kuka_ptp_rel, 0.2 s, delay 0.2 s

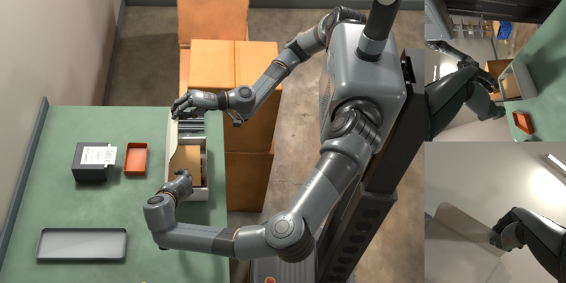R joints 17 40 -58 110 -57 -47 100, 554 -20 243, 74 23 -63, 63 10 77, 0, tips 17 43 123, 24 57 126, 6 57 125, -14 42 56. L joints 38 68 -62 77 -34 69 7, 535 209 179, 48 -60 -64, 78 63 0, 45, tips 17 -16 124, 26 -77 125, 6 -78 125, -15 -78 121. Torso joints 812. Base. Camera 346 978 1332, 6 -64 -77, -99 -13 3

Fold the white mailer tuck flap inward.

R: PTP_REL {A1 1.16, A2 -0.70, A3 -2.37, A4 -5.87, A5 -12.72, A6 -5.50, A7 11.31}
L: PTP_REL {A1 -0.13, A2 0.25, A3 0.10, A4 0.37, A5 0.03, A6 -0.11, A7 0.02}
L: GRIP(44.7)
